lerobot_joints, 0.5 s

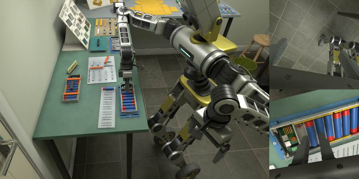R joints 99 52 -112 128 -97 60 93, 353 -133 870, 8 24 -97, 29 92 26, 22. L joints 110 89 -81 118 -75 116 -144, 300 400 1059, 0 0 -100, 6 -100 0, 110. Torso joints 375. Base. Camera 658 625 1623, -31 -66 -68, -92 40 2
{"right_j1.pos": 98.5, "right_j2.pos": 52.2, "right_j3.pos": -112.5, "right_j4.pos": 127.6, "right_j5.pos": -96.5, "right_j6.pos": 59.5, "right_j7.pos": 92.9, "right_grip.pos": 20, "left_j1.pos": 109.8, "left_j2.pos": 89.1, "left_j3.pos": -80.7, "left_j4.pos": 117.7, "left_j5.pos": -75.3, "left_j6.pos": 115.5, "left_j7.pos": -144.5, "left_grip.pos": 100, "t1.pos": 375.4, "forward.pos": 0.0, "left.pos": 0.0, "turn_left.pos": 0.0}

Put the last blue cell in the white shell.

{"right_j1.pos": 101.2, "right_j2.pos": 48.2, "right_j3.pos": -111.6, "right_j4.pos": 108.7, "right_j5.pos": -86.4, "right_j6.pos": 72.4, "right_j7.pos": 78.2, "right_grip.pos": 24, "left_j1.pos": 109.8, "left_j2.pos": 89.1, "left_j3.pos": -80.7, "left_j4.pos": 117.8, "left_j5.pos": -75.3, "left_j6.pos": 115.6, "left_j7.pos": -144.4, "left_grip.pos": 100, "t1.pos": 375.4, "forward.pos": 0.0, "left.pos": 0.0, "turn_left.pos": 0.0}
